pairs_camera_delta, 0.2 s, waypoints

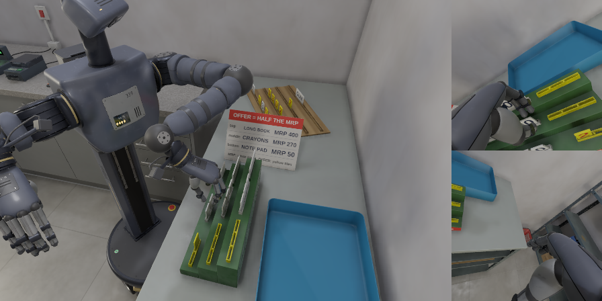R -386 154 574, 1 76 65, 61 51 -60, 96, tips 15 -12 123, 21 106 124, 4 106 125, -13 107 122, -28 104 102. L -48 135 766, 8 80 60, -99 0 14, 16, tips 15 -32 125, 24 -62 125, 7 -62 125, -10 -40 66, -21 -39 60. Base. Camera 1641, -1 -76 -66

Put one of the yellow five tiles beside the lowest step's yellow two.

R: position x=+0 y=-1 z=-1 rotation rx=-0.1 ry=+0.0 rz=+0.0 thumb thumb_x=+0 thumb_y=+0 thumb_z=+0 | L: position x=+31 y=-40 z=+31 rotation rx=-0.2 ry=-1.5 rz=-0.5 grip=-1 thumb thumb_x=+0 thumb_y=+1 thumb_z=-1 index index_x=+0 index_y=+0 index_z=+0 middle middle_x=+0 middle_y=+0 middle_z=+0 ring ring_x=+0 ring_y=+0 ring_z=+0 little little_x=+0 little_y=+0 little_z=+0 | base forward=+0 left=+0 turn_left=+0.0
